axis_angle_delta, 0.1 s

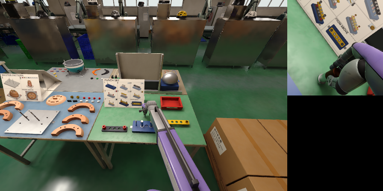R 732 299 71, 0 0 -100, 88 48 0, 13, tips 15 33 121, 21 61 122, 4 62 123, -13 57 120, -28 59 107. Base. Camera 40 187 894, 74 13 -66, 17 -98 0

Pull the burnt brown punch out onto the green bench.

position: 0.0 0.0 -0.4; rotation: 0.21 -0.97 -0.14 0.2; gripper: 0.0; thumb: 0.0 0.3 -0.1; index: 0.0 -0.2 -0.1; middle: 0.0 -0.1 -0.1; ring: 0.0 0.1 0.0; little: 0.0 0.1 0.0
base: 0.0 0.0 0.0
